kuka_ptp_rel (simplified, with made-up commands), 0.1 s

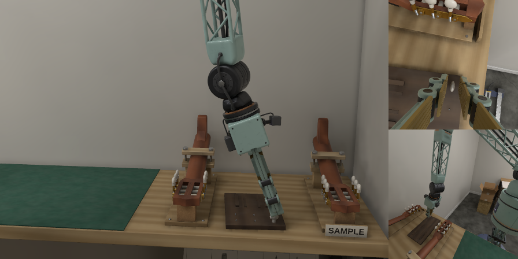R joints -35 55 115 53 -14 -22, 707 398 60, 35 2 -94, 6 -100 0, 24. Torso joints 332. Camera 632 -880 513, -10 97 -20, 99 10 1

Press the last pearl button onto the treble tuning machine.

PTP_REL {A1 -0.05, A2 0.34, A3 -0.03, A4 -0.88, A5 -0.21, A6 0.95}
